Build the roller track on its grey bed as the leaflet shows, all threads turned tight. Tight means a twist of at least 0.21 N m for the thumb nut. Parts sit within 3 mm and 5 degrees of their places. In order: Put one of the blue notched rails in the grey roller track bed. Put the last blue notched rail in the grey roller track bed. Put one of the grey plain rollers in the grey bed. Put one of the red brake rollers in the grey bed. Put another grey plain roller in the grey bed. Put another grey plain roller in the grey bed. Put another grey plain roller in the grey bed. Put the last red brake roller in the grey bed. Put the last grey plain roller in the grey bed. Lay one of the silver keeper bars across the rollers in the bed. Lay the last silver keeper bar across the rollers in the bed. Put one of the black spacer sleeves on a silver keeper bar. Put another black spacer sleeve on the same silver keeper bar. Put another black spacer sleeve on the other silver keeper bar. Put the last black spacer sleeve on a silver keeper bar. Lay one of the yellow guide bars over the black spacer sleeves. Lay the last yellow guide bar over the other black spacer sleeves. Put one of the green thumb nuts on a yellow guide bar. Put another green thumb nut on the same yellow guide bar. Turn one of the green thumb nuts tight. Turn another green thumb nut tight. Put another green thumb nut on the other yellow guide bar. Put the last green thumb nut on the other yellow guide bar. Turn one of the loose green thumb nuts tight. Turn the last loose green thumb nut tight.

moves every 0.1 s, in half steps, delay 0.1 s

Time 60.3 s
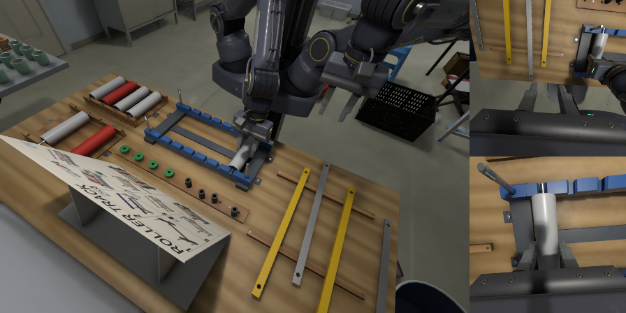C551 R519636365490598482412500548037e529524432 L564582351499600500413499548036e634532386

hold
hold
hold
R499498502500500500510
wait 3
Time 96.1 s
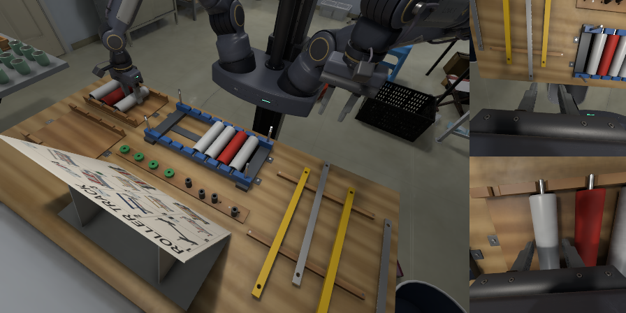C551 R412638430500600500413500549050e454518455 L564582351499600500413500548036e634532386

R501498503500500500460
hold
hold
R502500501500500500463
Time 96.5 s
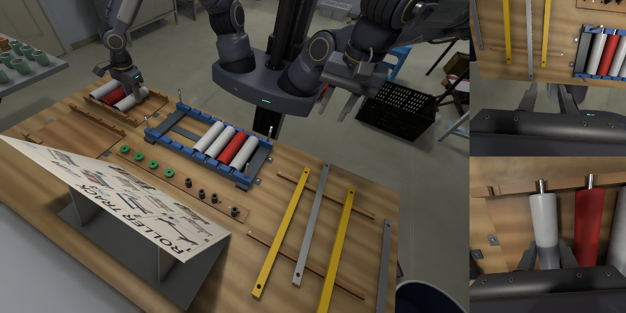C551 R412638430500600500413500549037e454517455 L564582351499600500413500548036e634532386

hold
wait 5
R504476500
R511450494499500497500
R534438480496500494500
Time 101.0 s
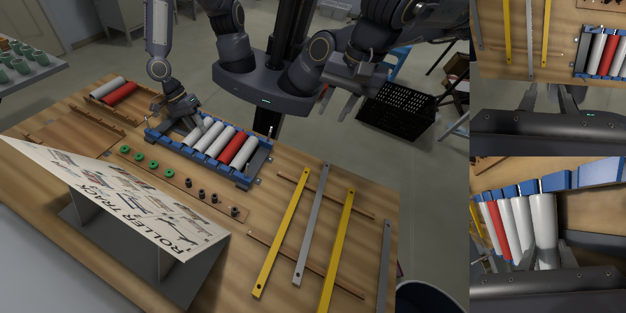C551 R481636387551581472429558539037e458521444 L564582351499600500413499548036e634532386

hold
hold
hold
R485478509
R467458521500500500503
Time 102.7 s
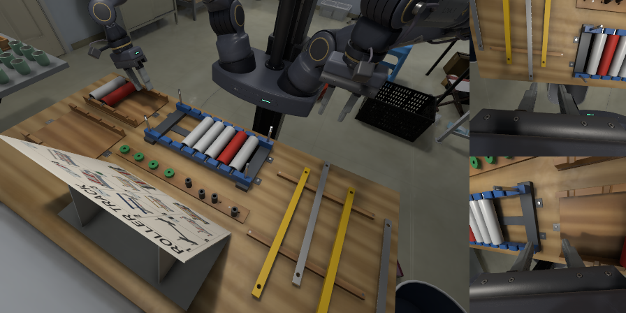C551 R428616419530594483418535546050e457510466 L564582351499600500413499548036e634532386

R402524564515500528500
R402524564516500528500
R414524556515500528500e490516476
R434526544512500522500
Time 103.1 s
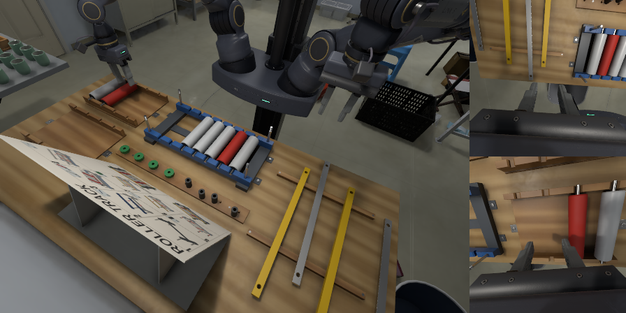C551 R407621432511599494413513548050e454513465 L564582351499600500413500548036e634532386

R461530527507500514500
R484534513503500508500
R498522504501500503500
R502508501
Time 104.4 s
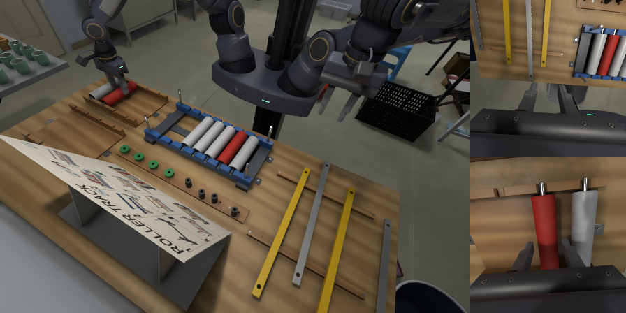C551 R398635438500600500413500549050e449520458 L564582351499600500413500548036e634532386

R502512501
hold
hold
hold
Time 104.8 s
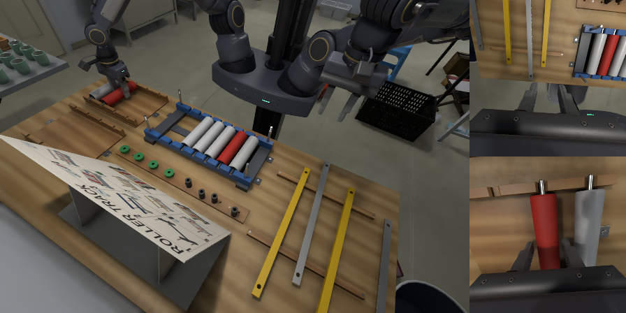C551 R398638438500600500413500549050e447522457 L564582351499600500413500548036e634532386

R499498502499500502460
R499498502499500502460
R501498503500500500460
R501500503500500500460
R502500501500500500490
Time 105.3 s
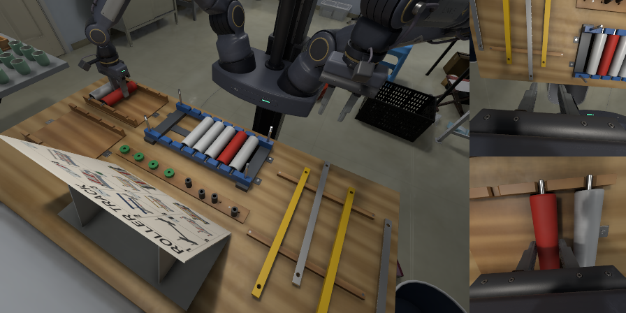C551 R398638438500600500413500549037e447521457 L564582351499600500413500548036e634532386

R502500501500500500490
R502500501498500499490
hold
hold
hold
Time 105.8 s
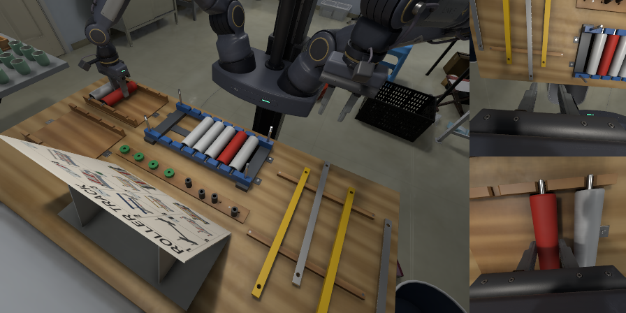C551 R398638438500600499413500548037e447521457 L564582351499600500413500548036e634532386

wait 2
R504474500
R514448493498500499500
R540436477498500495500
R565440462495500491500
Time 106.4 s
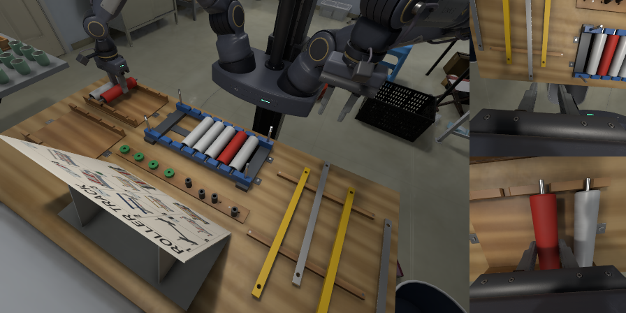C551 R400631437501600498413501549037e450518459 L564582351500600500413500548036e634532386

R580442453494500489500
R586444449493500486500
R589446448493500484500
R589448448492500484500
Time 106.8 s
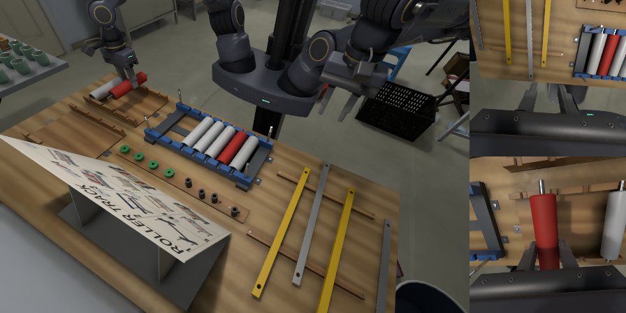C551 R417619426509599494413511548037e459510463 L564582351500600500413500548036e634532386

R589452448490500483500e530480512
R592454445489500480500
R595462442488498476500
R595476442485498472500
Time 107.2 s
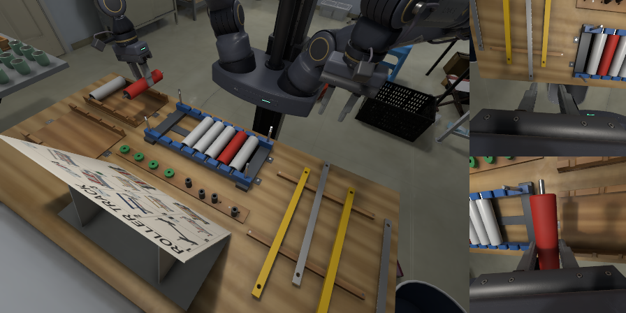C551 R437609414523597487416526547037e466505467 L564582351499600500413500548036e634532386

R593498441485500472500
R593520443485502474500
R588542445486500477500
R580554453488500478500
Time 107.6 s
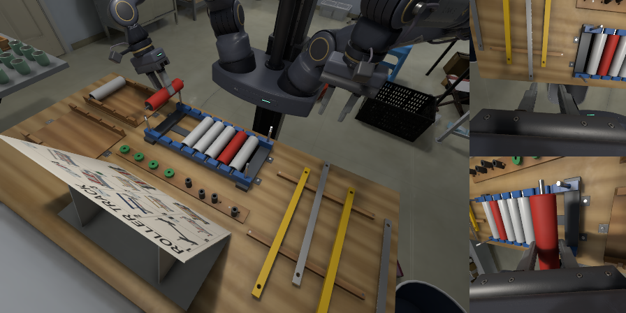C551 R457611401541588478423547543037e465506465 L564582351499600500413500548036e634532386

R566558460490500483500
R549558470492500488500
R528552484
R508538497e490522472
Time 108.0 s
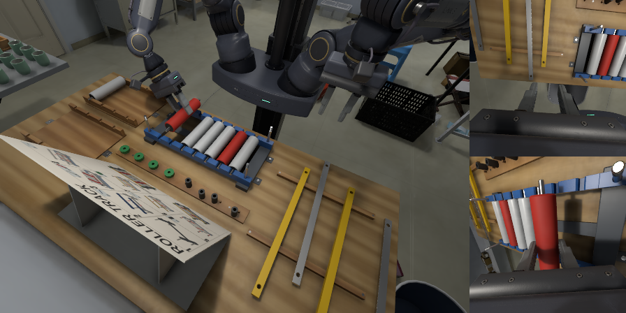C551 R470623393551582473429558539037e460513455 L564582351499600500413499548036e634532386

R501520503e496512483
R498506504e499506493
hold
hold
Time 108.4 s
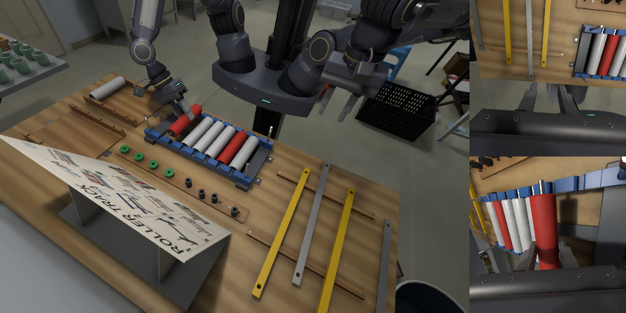C551 R470627393551581472429558539037e459516451 L564582351499600500413500548036e634532386

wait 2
R502520501
R504540500
R504540500
R504528502
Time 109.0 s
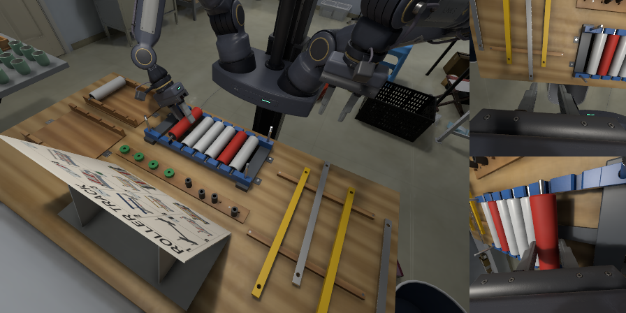C551 R471632392551582472428558539037e457519449 L564582351499600500413499548036e634532386

R501514503
hold
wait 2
R501498503500500500510
hold
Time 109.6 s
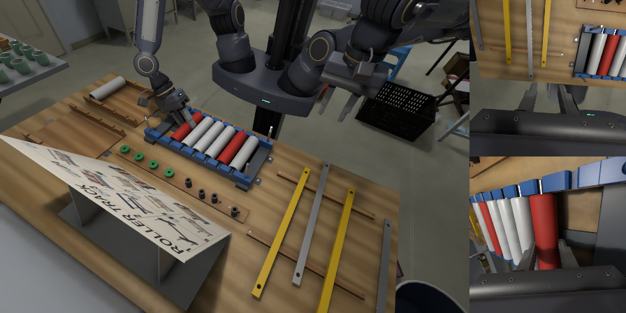C551 R471636392551582472429558539037e456521447 L564582351499600500413499548036e634532386

hold
R499498502
hold
hold
hold
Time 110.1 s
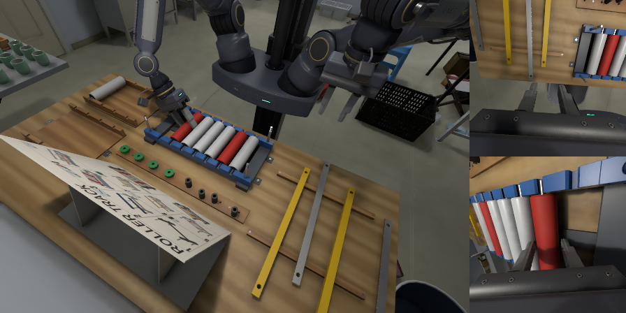C551 R471636392551582472429558539047e456521447 L564582351499600500413499548036e634532386

hold
R485480509500500500503
R469460517
R448454532501500503500
R432460543502500505500
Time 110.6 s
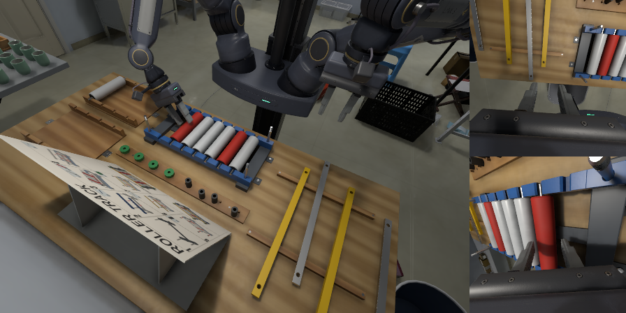C551 R467630395551582472428558539047e456519450 L564582351499600500413499548036e634532386

R419466549504500506503
R413468553504500506500
R412472555505500509500
R410474556505500509500e497494523
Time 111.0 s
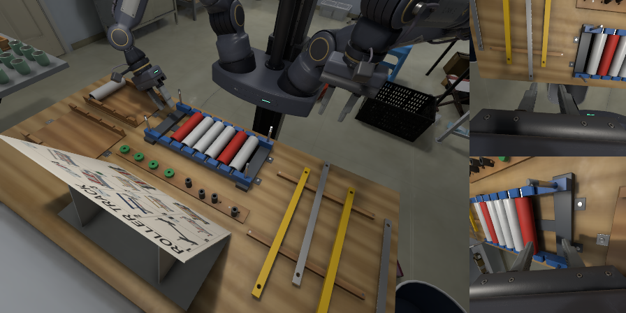C551 R449623405546585474426553541050e455515459 L564582351499600500413499548036e634532386

R410476556505500509500e495498517
R411478554504500510500e491500516
R410478556505500513500
R410482556508500512500
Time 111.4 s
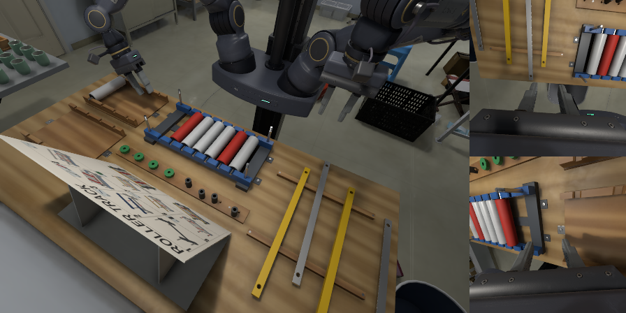C551 R430618417540589478422546543050e454514463 L564581351499600500413499548036e634532386

R407486557509500515500
R407494559508500516500
R409504558509500519500
R408514561512500522500
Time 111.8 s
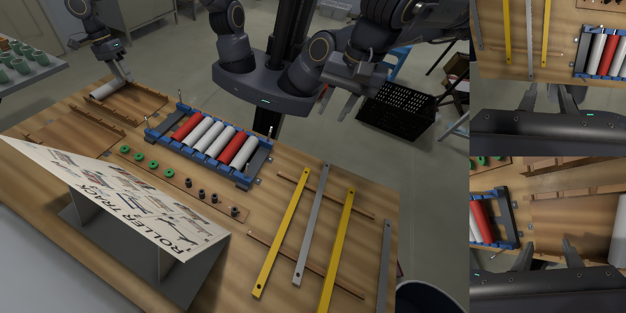C551 R410616429530594483418534546050e451515466 L564582351499600500413500548036e634532386

R408520560515500526500
R411524558516500530500
R422530552516500530500
R439532542515500528500e495514476
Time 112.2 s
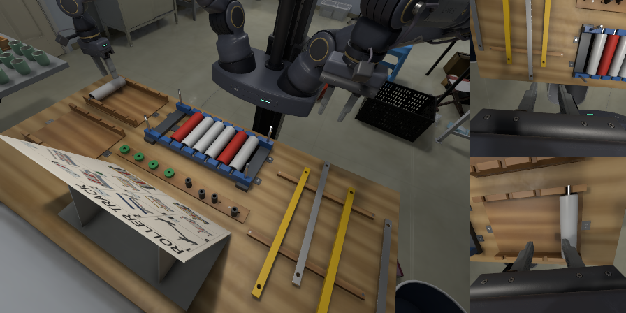C551 R390621442511599494413513548050e446519465 L564582351499600500413500548036e634532386

R463534526509500519500
R487532510
R501520503
hold
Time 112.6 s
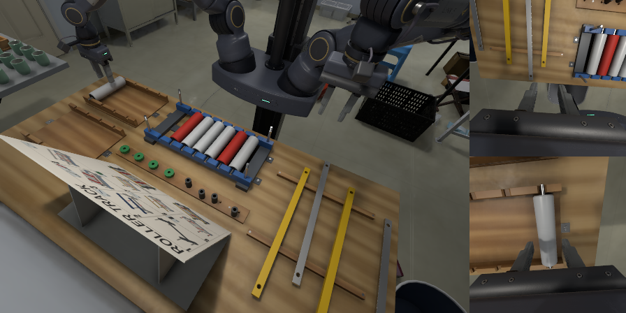C551 R383628446501600500412501548050e444522461 L564582351499600500413500548036e634532386

R502498501
hold
R500502500
R500514500
R500526500
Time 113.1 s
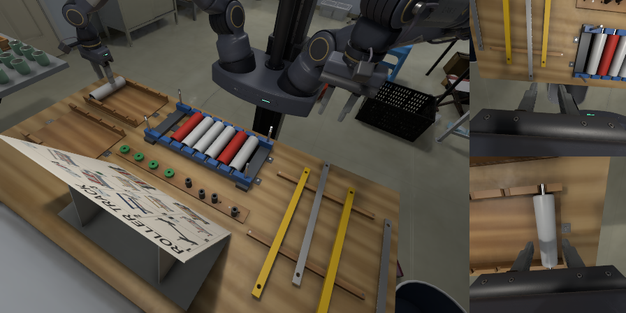C551 R384629446501600500412501548050e444523461 L564582351499600500413500548036e634532386

R502532501
R502530501499500502500
R502526501
R502522501
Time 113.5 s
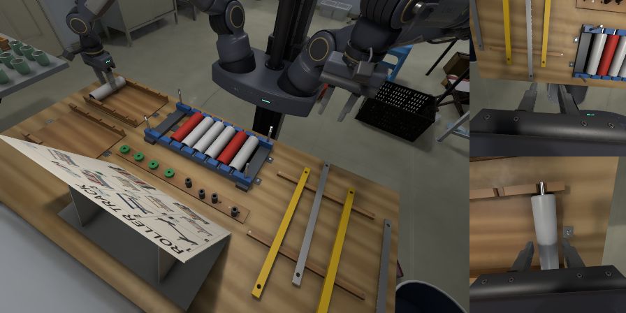C551 R383635446500600499412500548050e442526460 L564582351499600500413500548036e634532386

R501512503
hold
hold
hold
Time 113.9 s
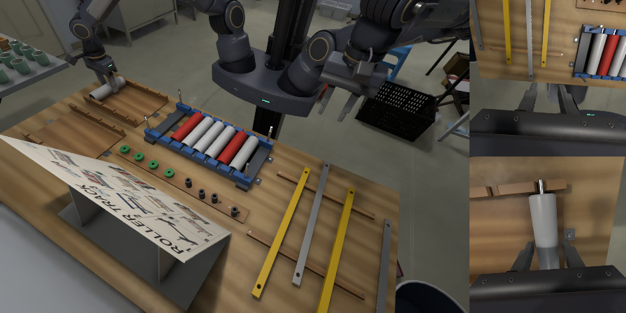C551 R383638446500600499413500548050e441527459 L564582351499600500413500548036e634532386

R502498501500500500460
R502498501500500500460
R500498500500500500460
R499500502500500500460
R501500503500500500490
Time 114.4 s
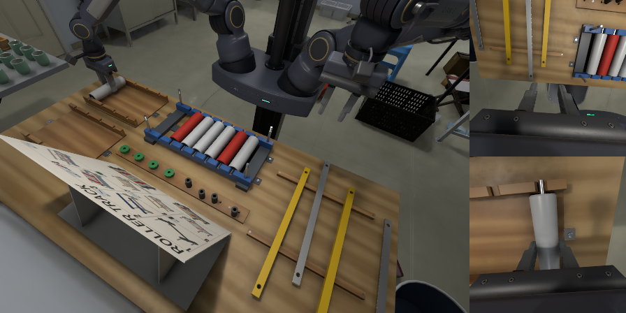C551 R384638446500600500412500548037e441527459 L564582351499600500413500548036e634532386

R501500503500500500490
R502500501500500500490
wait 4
R504474500
R513450495
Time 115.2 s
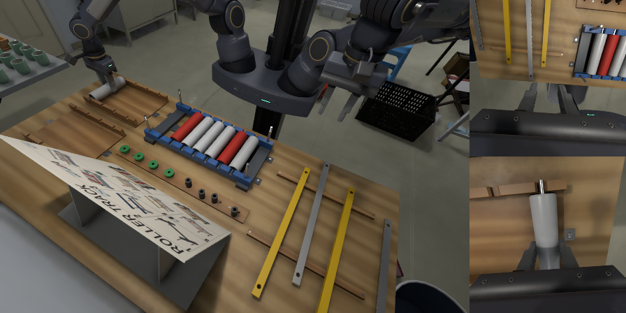C551 R384638446500600500413500548037e441527459 L564582351500600500413500548036e634532386

R536440480
R564448466499500497500
R582452454496500494500
R585458451496500490500
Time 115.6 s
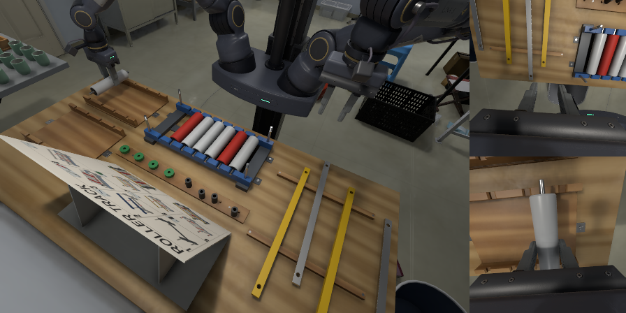C551 R393626440501600499412501548037e449519460 L564582351500600500413500548036e634532386

R589460448493500486500e542470504
R590462444492500484500
R592466445490500483500
R595468444489500480500
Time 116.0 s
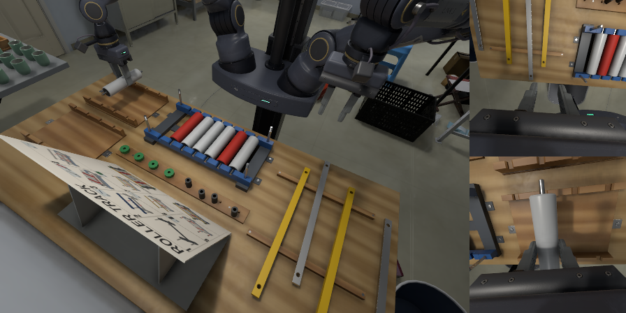C551 R412618428511599494413513548037e458511462 L564582351500600500413500548036e634532386

R592468445488500478500
R593470441487500475500
R596472440485500474500
R595476442485500474500
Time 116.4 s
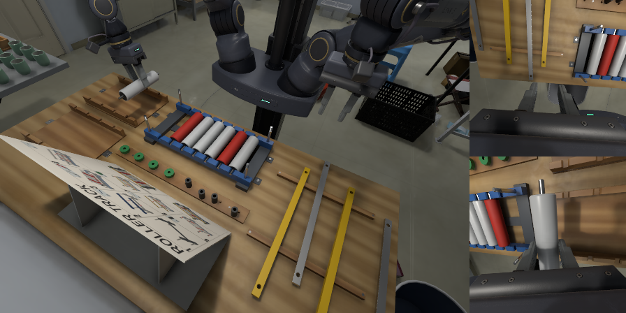C551 R432612416527595485417531546037e462508465 L564582351500600500413500548036e634532386

R595484444485500472500
R591496442485500474500e499506480
R582518449488500478500
R570542457491500481500
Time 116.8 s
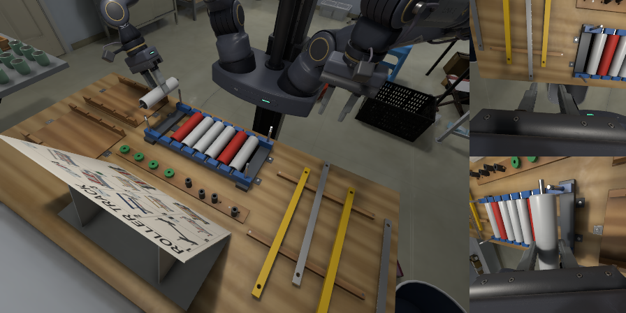C551 R453610403544586475425551542037e463508464 L564581351499600500413500548036e634532386

R540562476492500488500
R517572490496500494500
R504560502
R498540504
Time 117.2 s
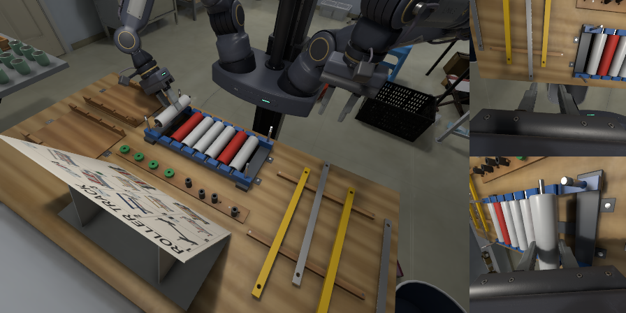C551 R460624397551581472429558540037e458514456 L564582351499600500413499548036e634532386

R499518502
R499506502
hold
hold
hold
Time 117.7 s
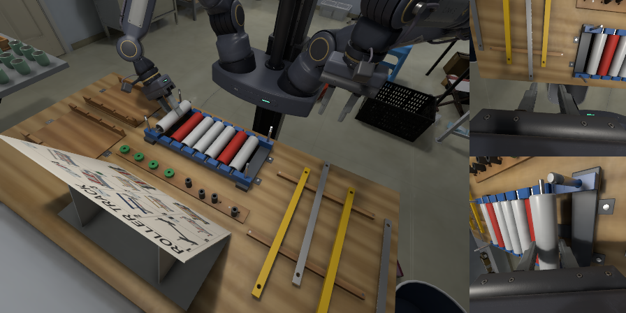C551 R460628398551581472429558540037e456517453 L564582351499600500413500548036e634532386

hold
R504518502
R506538502
R506540502
R504528502
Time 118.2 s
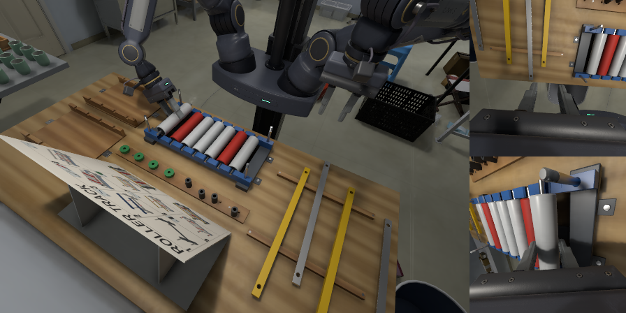C551 R461632398551581472429558540037e455519451 L564582351499600500413499548036e634532386

R504512502
R501502503
hold
hold
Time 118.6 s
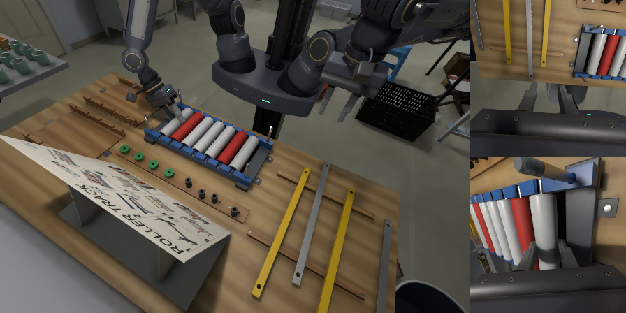C551 R461636398551581472429558540037e453522449 L564582351499600500413500548036e634532386

R499498502500500500510
R499498502500500500508
hold
hold
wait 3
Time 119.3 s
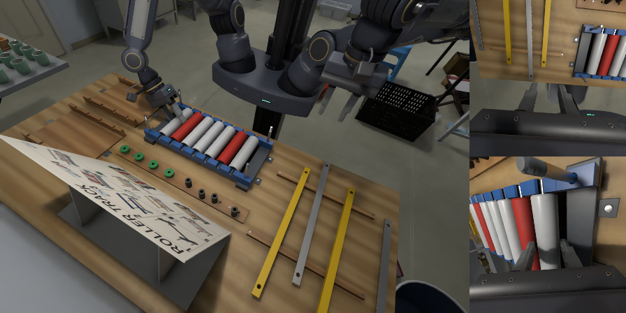C551 R462636397551581472429558540044e453521449 L564582351499600500413499548036e634532386

hold
R485480509499500502500 L502528484491500505496
R471458518501500503500 L506558466481498509500
R455440531504500510500 L511580453476498512500e534544497
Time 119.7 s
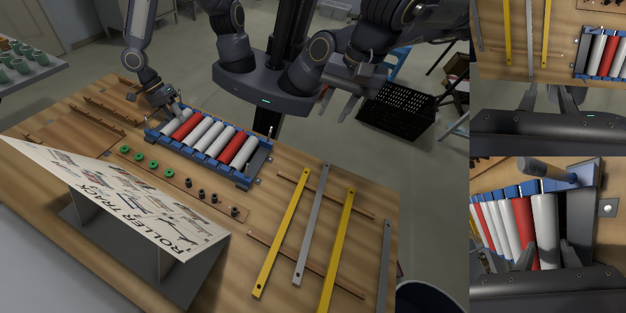C551 R461635398551581472429558539044e453521450 L564584350498600498413499548036e635533386

R448432541508500516500 L510588446475498513500e535554493
R444430546511500520500 L509594441474496515500e533556494
R438428550512500522500 L509596441472496515500e533558494
R437428552514500523500 L511596442472498515500e528560494
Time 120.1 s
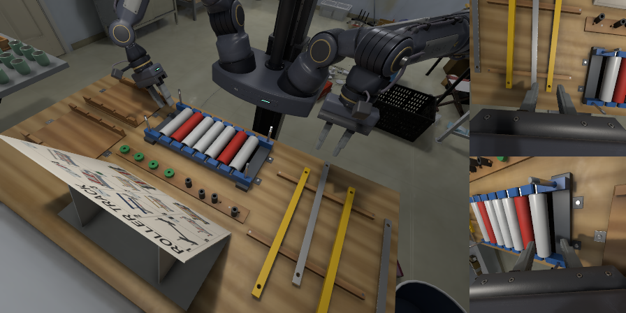C551 R450621406542588476423548542045e460511460 L566603338489597480412499547032e642543385

R437426552514500523500 L511594442472498515500e526562495
R437426552512500522500 L510590444473496513500e523572492
R436424551512500522500 L509584452476496512500
R437428552514498523500 L505566472484498507500
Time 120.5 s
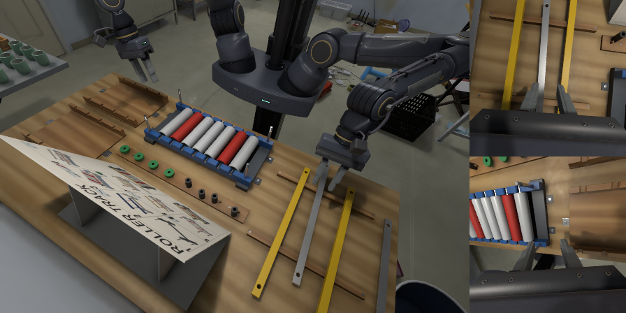C551 R436605417526595485417530546045e467504471 L568623325480590462411499545032e648557384

R437426554514498523500 L502548490
R441430549512500522500 L500520500497500501500
R442434545512500522500 L502506501
R454448537510500517500
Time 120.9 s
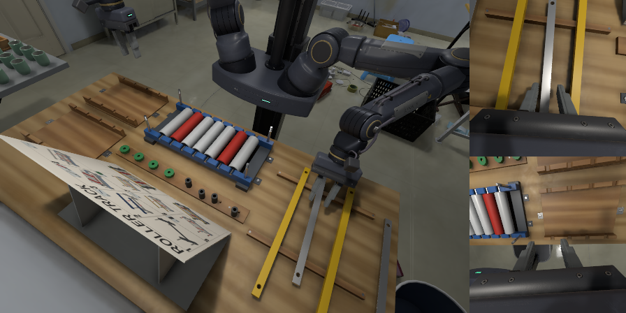C551 R423589427510599494413511548045e471501480 L568634321477587456410500545032e649565383

R470464526506500511500
R485482515504500506500 L499498502
R495492507
hold
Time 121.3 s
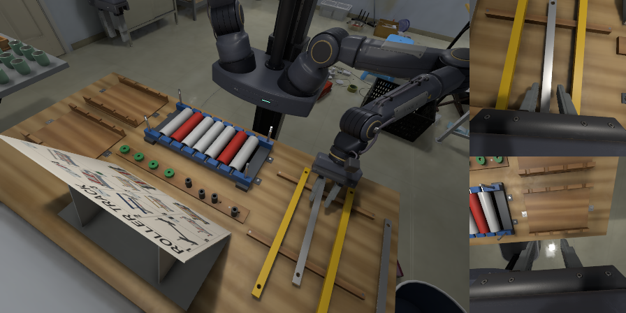C551 R416581433500600500412500548045e472500483 L569634321477587455410499544032e649565383

hold
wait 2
L502498501
hold
hold
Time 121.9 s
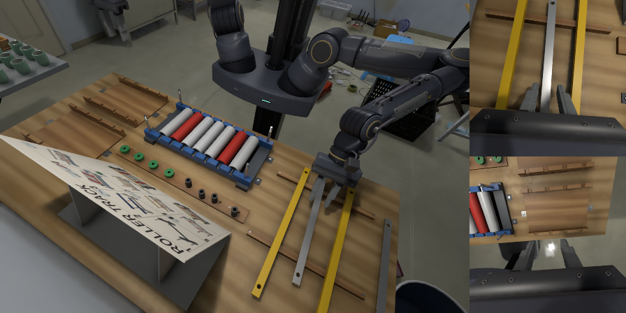C551 R416581433500600500412500548045e472500483 L569634321477587455410500545032e649565383

R499500502
hold
hold
L499510502
L502522501
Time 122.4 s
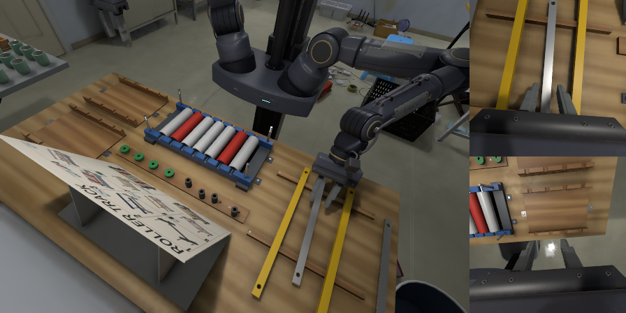C551 R415581433500600500412500548045e472500483 L569634321477587455410500544032e649565383

L502524501
L501518503
Le499514497
L499502502
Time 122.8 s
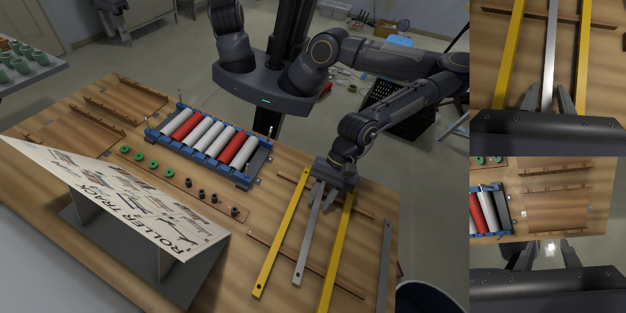C551 R415581433500600500412500548045e472500483 L569639321477587455410499544032e649568382

hold
hold
L501498503500500500468
hold
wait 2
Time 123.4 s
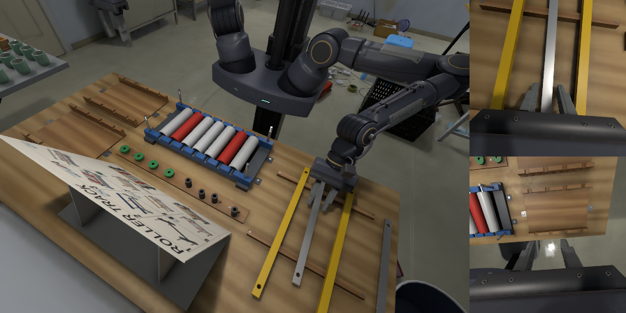C551 R415581433500600500412500548045e472500483 L569639321477587455410499544032e650569382

hold
hold
hold
hold
L497470503498498499500
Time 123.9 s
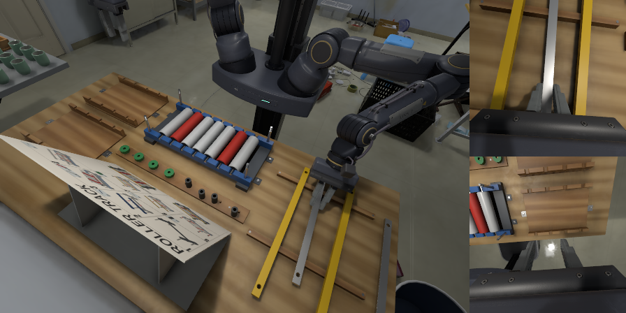C551 R415581433500600500412500548045e472500483 L569639321477587456410499544017e650569382

L490442504498494499500
L469428511500482500500
L451428519500470500500e455460466
L437430526500464500500e438462455
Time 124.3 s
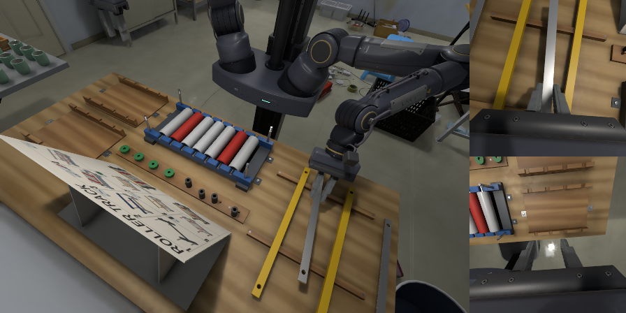C551 R416581433500600500412500548045e472500483 L565628323482587454406500535017e647562381

Re505498493 L434436529500464500500e427462451
L431444532498464499500e415464450
L428452533497464501500e408472451
L421456539499462502500e394476452
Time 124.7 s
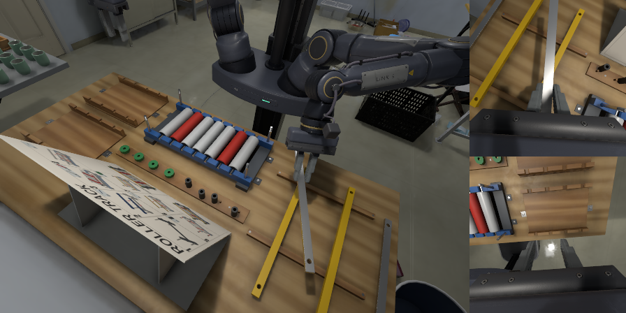C551 R415581433500600500412500548045e472500482 L550615329496587450400500508017e632554371

L420464541500464500500e388482458
L414470545500464500500e377488462
L413476544500464500500e374496470
L408480549499464502500e368484484
